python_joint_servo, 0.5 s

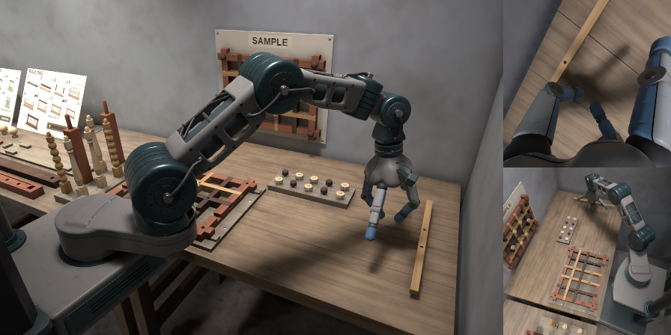R joints 69 -38 49 67 17 59 -133, 525 -471 878, -2 -16 -99, 4 99 -16, 22, tips 0 -20 157, 124 0 138, 0 20 157, -124 0 138. Torso joints 570. Base. Camera -240 -612 1410, 71 51 -48, 56 -82 -3
arm.servo_j([1.211, -0.668, 0.856, 1.165, 0.293, 1.029, -2.329])
arm.gripper.move(0.022)
arm.move_thumb(0.000, -0.020, 0.157)
arm.move_index(0.124, 0.000, 0.138)
arm.move_middle(0.000, 0.020, 0.157)
arm.move_ring(-0.124, 0.000, 0.138)
torso.move(0.570)
base.move(0.000, 0.000, 0.000)

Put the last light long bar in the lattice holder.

arm.servo_j([1.048, -0.364, 1.114, 0.762, 0.307, 1.104, -2.650])
arm.move_index(0.124, 0.000, 0.139)
arm.move_ring(-0.123, 0.000, 0.139)
